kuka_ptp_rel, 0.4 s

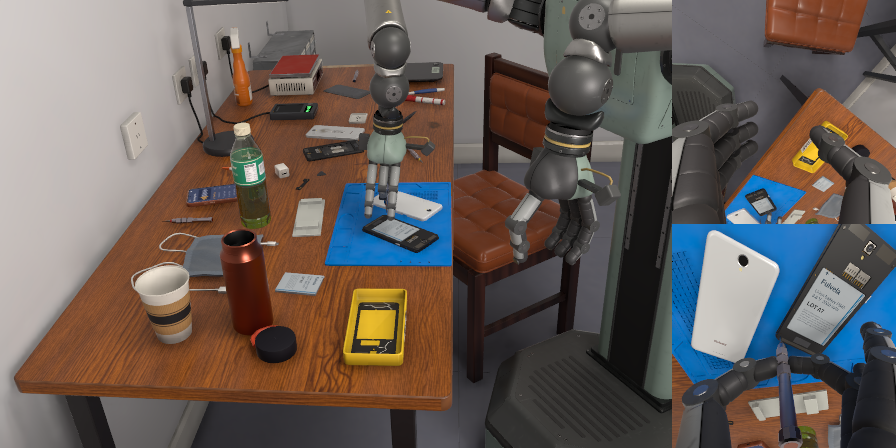R joints 112 45 -122 124 -70 0 112, 448 -234 65, 7 -5 -100, 59 81 0, 5, tips 0 -13 129, 23 81 144, 0 10 131, -23 81 144. L joints 139 55 -126 125 -76 15 -26, 472 291 216, 18 0 -98, 98 -2 18, 52, tips 0 36 145, 23 -34 146, 0 -34 146, -23 -34 146. Torso joints 629. Base. Camera 1056 971 770, -33 -80 -49, -90 42 -8

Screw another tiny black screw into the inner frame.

R: PTP_REL {A1 2.81, A2 3.17, A3 -3.74, A4 1.75, A5 5.65, A6 0.06, A7 -53.27}
R: GRIP(0.0)
L: PTP_REL {A1 -0.05, A2 0.01, A3 -0.03, A4 -0.01, A5 0.03, A6 -0.05, A7 -0.02}
L: GRIP(52.3)
